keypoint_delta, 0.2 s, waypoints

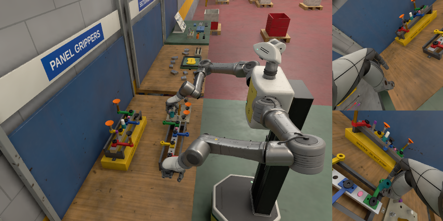R -4 940 1270, 0 100 1, -99 0 10, 13, tips 15 30 134, 16 71 135, 7 49 67, -11 47 60. L -11 801 611, 0 100 0, 93 0 -38, 26, tips 14 -21 134, 16 -80 136, 7 -47 80, -11 -44 71. Base. Camera 1134, -3 58 81, 100 5 0

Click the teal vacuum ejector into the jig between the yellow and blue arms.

R501505439488501502514501494t503529489i505471489m500499501r500499500 L500500500504500498496500502t500500500i499500500m500500500r500500500 B500500500
